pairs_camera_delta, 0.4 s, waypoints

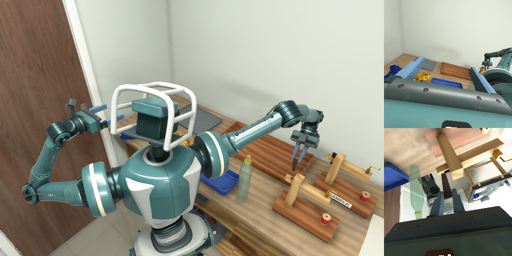R 481 141 1161, -37 93 4, 71 31 -63, 20. L -318 -65 1002, 68 -39 62, 74 35 -58, 110. Base. Camera 1944, -1 -80 -61

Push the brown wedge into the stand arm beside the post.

R: position x=-4 y=+14 z=-3 rotation rx=+0.3 ry=-4.4 rz=+1.1 grip=-20 | L: position x=+0 y=+0 z=+0 | base forward=+0 left=+0 turn_left=+0.0
